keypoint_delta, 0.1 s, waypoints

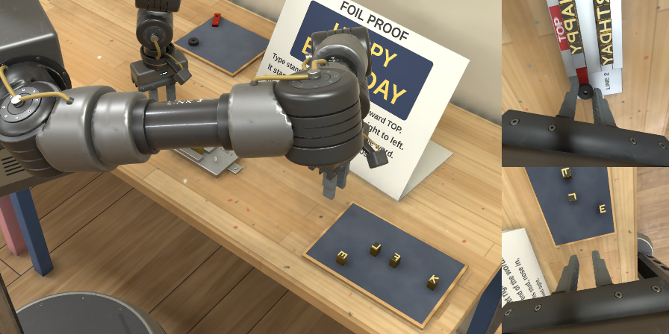R 153 931 878, 1 100 0, -63 0 -78, 23. L -181 1017 1192, 0 100 0, -89 0 -46, 24. Base. Camera 1055, 0 71 70, 100 -1 0

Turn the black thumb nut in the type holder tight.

R501500499498500502498500501 L500499499519501521482501477 B500500500
